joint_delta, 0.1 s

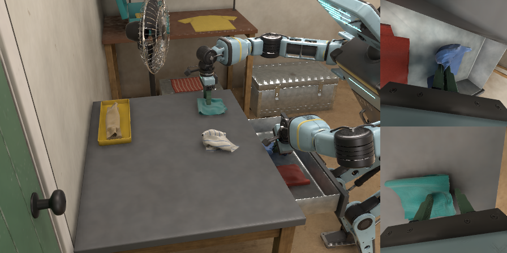R joints 127 37 -90 53 -89 91 -164, 673 -370 784, -2 1 -100, 0 -100 -1, 50. L joints 124 19 -110 105 84 -38 87, 454 -67 690, 1 -54 -84, -1 -84 54, 4. Torso joints 254. Base. Camera 982 1066 1554, -13 -84 -53, -99 17 -2

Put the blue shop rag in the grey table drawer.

R498500500500499498500500 L475539498514488537470499 B500500500
